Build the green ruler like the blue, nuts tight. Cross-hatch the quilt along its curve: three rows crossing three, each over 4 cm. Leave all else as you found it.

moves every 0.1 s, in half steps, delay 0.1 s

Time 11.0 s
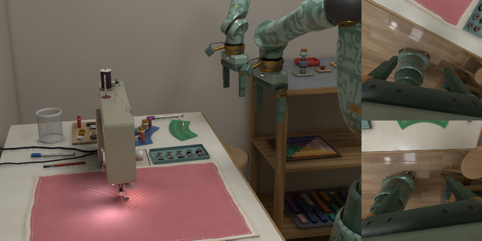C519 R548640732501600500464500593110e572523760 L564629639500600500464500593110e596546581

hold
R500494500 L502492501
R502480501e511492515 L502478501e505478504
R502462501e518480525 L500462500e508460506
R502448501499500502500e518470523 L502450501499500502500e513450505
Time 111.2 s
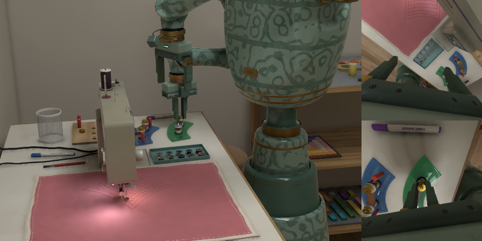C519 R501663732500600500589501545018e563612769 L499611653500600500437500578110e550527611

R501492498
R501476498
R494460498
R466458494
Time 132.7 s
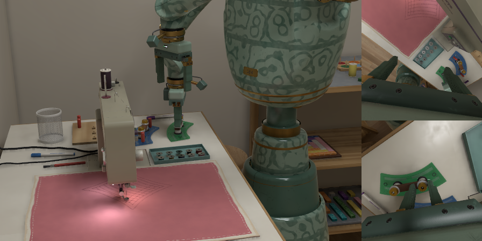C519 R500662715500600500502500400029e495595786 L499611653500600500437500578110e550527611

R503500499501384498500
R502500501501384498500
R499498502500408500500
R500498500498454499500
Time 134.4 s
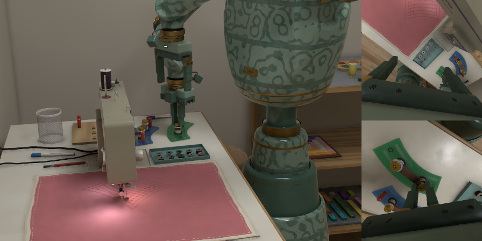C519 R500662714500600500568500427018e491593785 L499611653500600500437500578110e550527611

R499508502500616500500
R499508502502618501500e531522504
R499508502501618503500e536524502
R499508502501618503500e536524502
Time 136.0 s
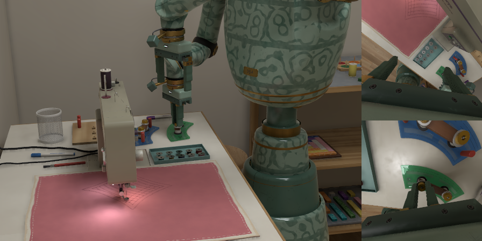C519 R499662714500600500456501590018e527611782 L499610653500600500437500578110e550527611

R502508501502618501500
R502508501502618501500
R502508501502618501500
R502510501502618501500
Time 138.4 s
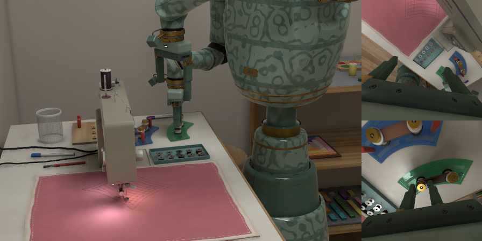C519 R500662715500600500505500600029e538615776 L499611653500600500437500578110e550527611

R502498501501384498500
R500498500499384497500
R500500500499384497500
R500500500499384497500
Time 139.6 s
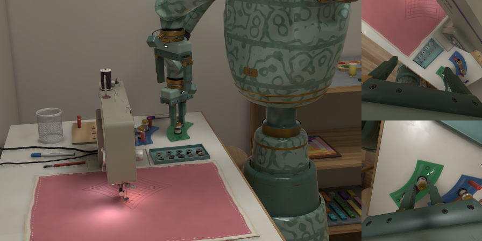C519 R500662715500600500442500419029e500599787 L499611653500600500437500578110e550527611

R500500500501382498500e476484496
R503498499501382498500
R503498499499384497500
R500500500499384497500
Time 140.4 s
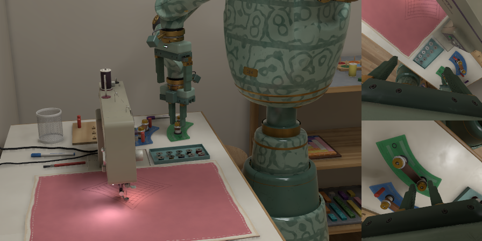C519 R500662715500600500586500449029e489592785 L499611653500600500437500578110e550527611

hold
hold
R502498501500500500471
hold
hold
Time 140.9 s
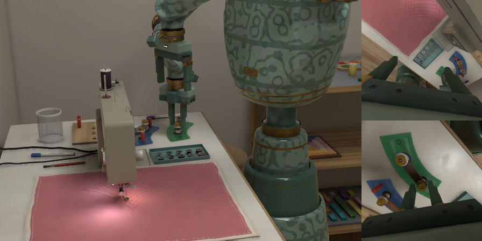C519 R500662715500600500589500454019e488591784 L499611653500600500437500578110e550527611

hold
R500500500500510500500
R500502500500548500500e516512504
R500506500499590502500
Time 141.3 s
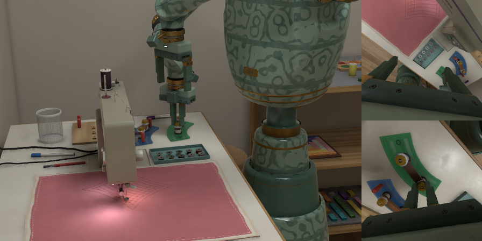C519 R500662715500600500588500452018e489591784 L499611653500600500437500578110e550527611

R500508500499612502500
R500508500499618502500
R499508502499618502500
R499508502499618502500e533522505
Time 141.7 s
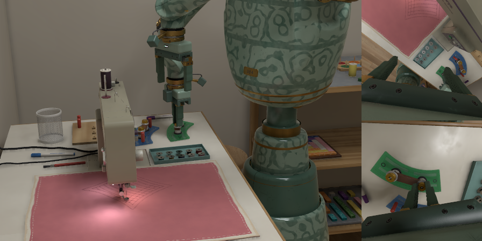C519 R500662715500600500532500405018e493594786 L499610653500600500437500578110e550527611

R499508502502616501500e535524504
R499508502502618501500e534522502
R499508502502618501500e534522502
R498508504502618501500e539524501
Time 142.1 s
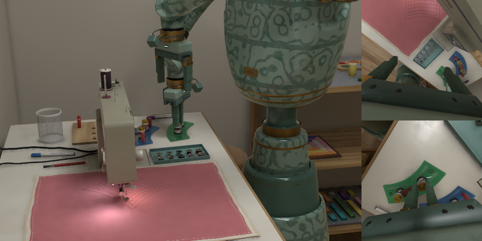C519 R500662715500600499449500414018e499598787 L499610653500600500437500578110e550527611

R498508504502616501500e541524500
R500508504502616501500e545524497
R500508504502618501500e550526495
R501508503502616501500
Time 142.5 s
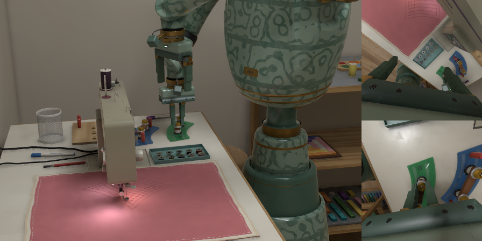C519 R500662715500600499402500483018e507603787 L499610653500600500437500578110e550527611

R501508503502618501500
R501508503502620501500
R501508503502618501500e571528480
R501508503502618501500e578530475
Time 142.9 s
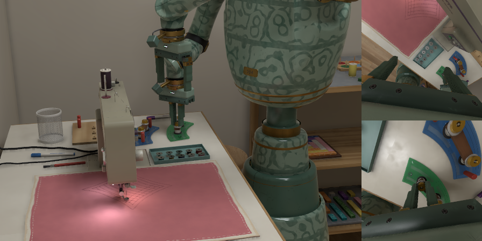C519 R499662715500600500422501563018e518608785 L499611653500600500437500578110e550527611

R501508503501616503500e579528468
R502508501501618503500
R502508501502618501500
R502508501502618501500
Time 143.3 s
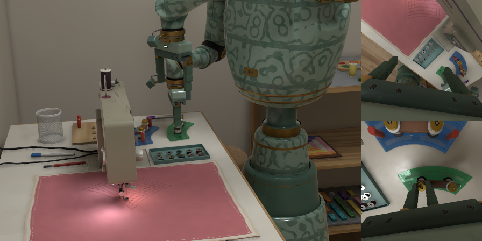C519 R499662715500600499497501600018e535614778 L499611653500600500437500578110e550527611

R502508501502618501500
R502510501500618500500e575506430
R502510501501618498500e564500432
R502510501501610498500e534498460
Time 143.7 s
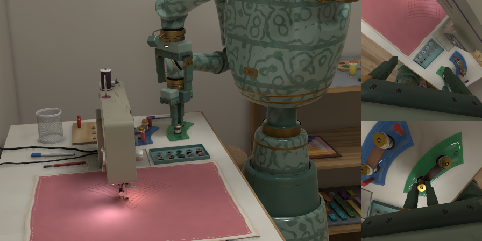C519 R499662715499600500574501567018e552617764 L499610653500600500437500578110e550527611

R502510501501570498500e508500491
R502510501501526498500
hold
hold
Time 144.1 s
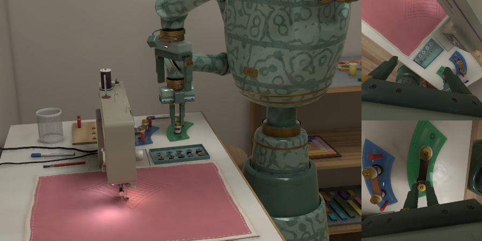C519 R499662715500600500598500521018e556617759 L499611653500600500437500578110e550527611

R502510501501500498511
hold
hold
hold
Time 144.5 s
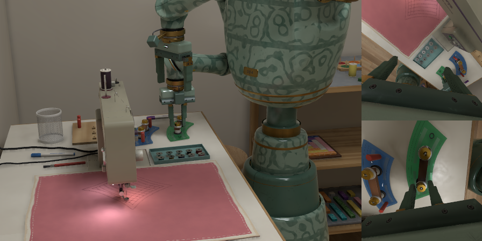C519 R499664715500600500598500521029e556617759 L499611653500600500437500578110e550527611

R500496500500492500500
R500492500500452500500e494500508
R500488500500412500500e473500532
R500492500500392500500e447500558
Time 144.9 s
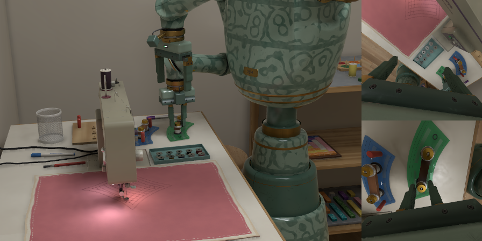C519 R499663715500600500594500534029e555617760 L499610653500600500437500578110e550527611

R500496500498388499500e429496570
R500498500499386497500
R500500500499386497500
R502500501499386497500
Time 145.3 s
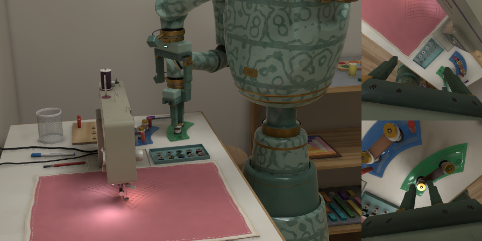C519 R499662715500600500540500592029e542616773 L499611653500600500437500578110e550527611

R502500501498388499500
R500498500500386500500
R500498500501388498500
R500500500501388498500
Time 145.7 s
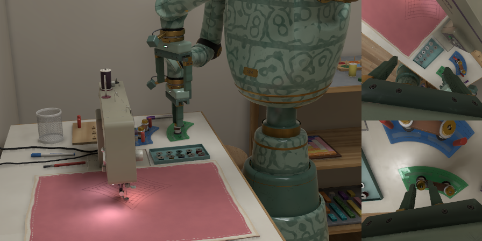C519 R500662715499600500457500590029e526611782 L499610653500600500437500578110e550527611

R499500502499388497500
R499498502499388497500
R500498500501388498500
R501500498500386500500
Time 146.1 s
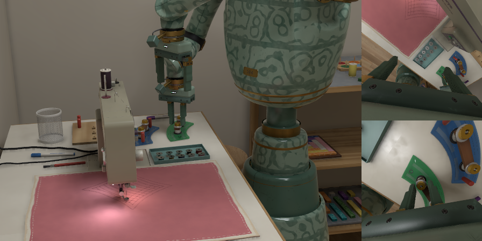C519 R500662715500600500405500530029e512605787 L499611653500600500437500578110e550527611

R500500500499388497500
R502498501499388497500e466480503
R502498501500386500500
R501500498500388500500
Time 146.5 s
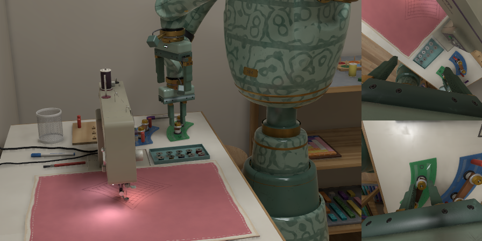C519 R500662715500600500414500449029e503600787 L499611653500600500437500578110e550527611

R500500500501388498500
R500500500501386498500
R500498500499386497500
R500498500499388497500e479484498
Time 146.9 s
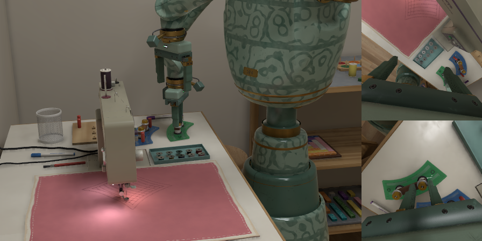C519 R500662715500600500480500402029e496596787 L499611653500600500437500578110e550527611

R502498501500396500500
R502500501500432500500
R500500500
hold
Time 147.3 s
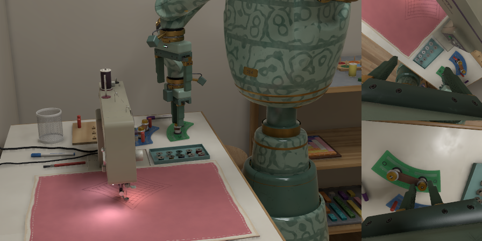C519 R500662715500600500548500412029e492594786 L499611653500600500437500578110e550527611

hold
R501498498
R502498496500500500471
hold
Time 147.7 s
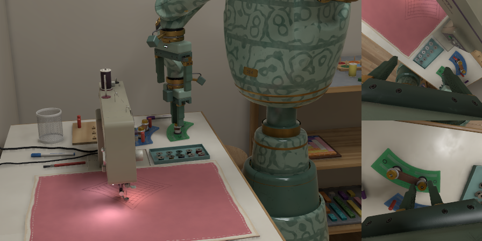C519 R500662715500600500549500413029e492593786 L499611653500600500437500578110e550527611

hold
R500500500
R500500500500508500500
R500504500499548502500
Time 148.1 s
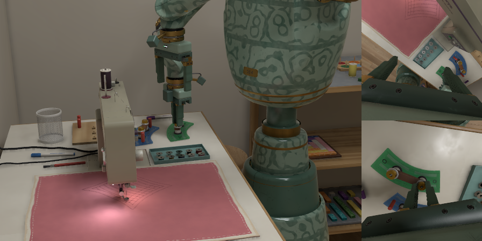C519 R500662715500600500549500413019e492594785 L499611653500600500437500578110e550527611

R500508500499590502500
R500510500499612502500e531520504
R500510500500618500500e535524504
R500510500500618500500e535524504
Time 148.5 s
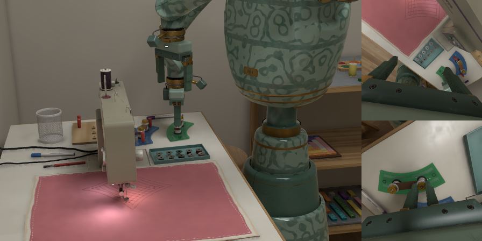C519 R500662715500600500486500401019e495596786 L499610653500600500437500578110e550527611

R500512500500618500500e536524502
R499512502499618502500e539524501
R499514502501618503500e542526498
R499514502502618501500e547526496
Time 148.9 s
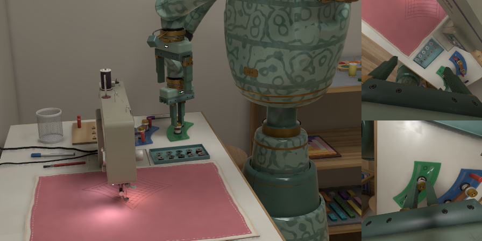C519 R500662715500600499416499445018e502600787 L499611653500600500437500578110e550527611

R499516502500618500500e552526496
R499516502500618500500e554528495
R499516502500618500500e559528490
R499516502500618500500e565528486
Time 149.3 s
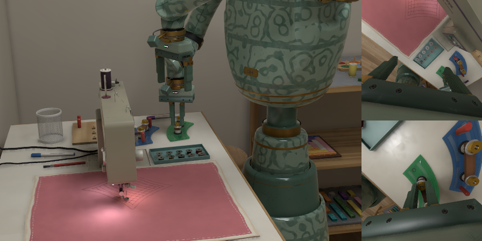C519 R500662714500600500404500527018e512605786 L499611653500600500437500578110e550527611

R499518502502618501500
R499518502502620501500
R501516503502610501500
R501514503500572500500
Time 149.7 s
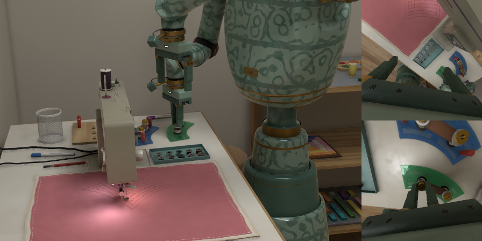C519 R499663715500600500457500590019e525611782 L499611653500600500437500578110e550527611

R501514503
hold
hold
R501512503502540501500
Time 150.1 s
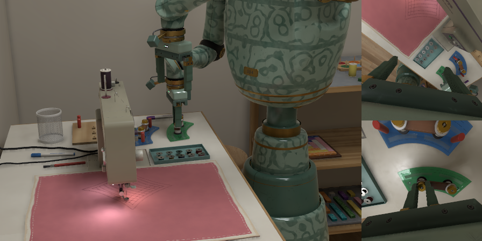C519 R499663715500600499477501597018e531613780 L499610653500600500437500578110e550527611

R501512503502572501500
R501512503502558501500
hold
R501512503503506499500
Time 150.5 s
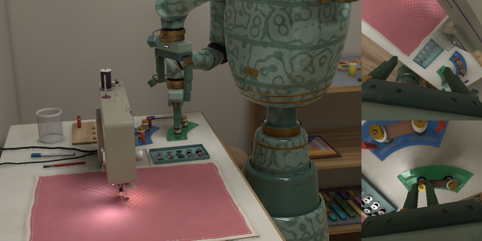C519 R499663715500600499511501599018e537615776 L499610653500600500437500578110e550527611

hold
hold
R501516503
R501520503
R501522503
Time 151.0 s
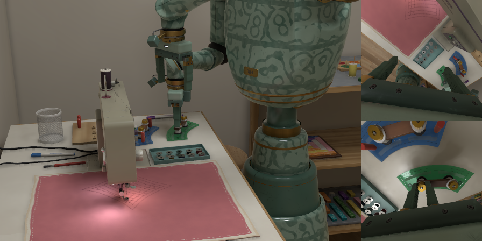C519 R499663715500600499512501599018e538615776 L499610653500600500437500578110e550527611

R501522503501506498500
R501522503501522498500
R501522503500540500500
R501522503502552501500
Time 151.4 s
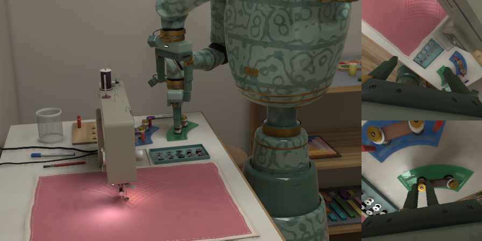C519 R499663715500600499517501599018e539615775 L499610653500600500437500578110e550527611

R501522503503554499500
R501522503501554498500
R501522503500554500500
R501522503503554499500
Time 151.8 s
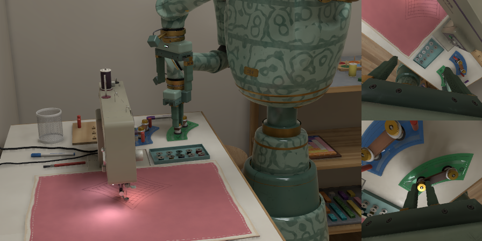C519 R499663715500600499550501586019e547616769 L499610653500600500437500578110e550527611

R502522501503550499500
R502522501501532498500
hold
R501522503
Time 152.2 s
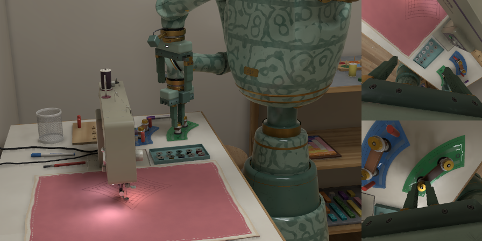C519 R499663715500600500574501567018e553617762 L499610653500600500437500578110e550527611

hold
R501520503
R502512501e494500508
R500502500502502501514
R500498500
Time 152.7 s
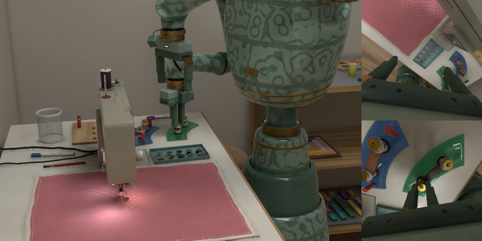C519 R499663715500600499575501566018e553617763 L499611653500600500437500578110e550527611

R500494500
R500476500
R491460501
R457464508
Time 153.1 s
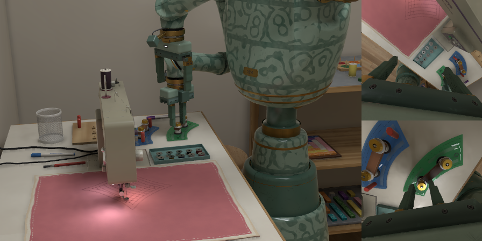C519 R499661715499600500575500566032e554617761 L499610653500600500437500578110e550527611

R421478516501496498500e446514464
R400488520501476498500e413514485
R392492524500454500494e396508510
R392492524500442500500e391498527
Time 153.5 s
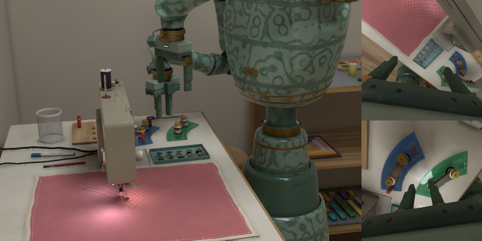C519 R485655717500600500571500571032e544619754 L499610653500600500437500578110e550527611

R395492523498440499500
R395494523498440499500
R397498523499440502500
R397500523499442502500
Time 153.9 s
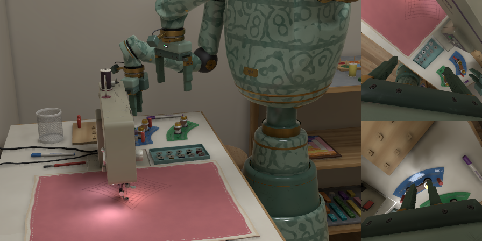C519 R462654722501600500534500594026e521617760 L499610653500600500437500578110e550527611

R397500521499442502500
R397502521499440502500
R395504523499440502500
R395506523497440501500
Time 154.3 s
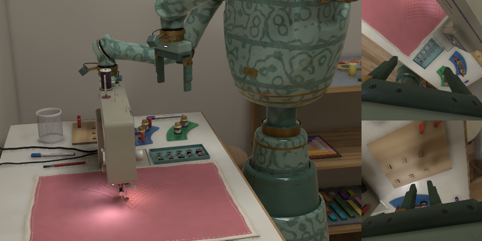C519 R440654727501600500490500600026e501609764 L499610653500600500437500578110e550527611

R400506520497440501500
R416510519499440502500
R435514516501444503500
R464516508501464503500
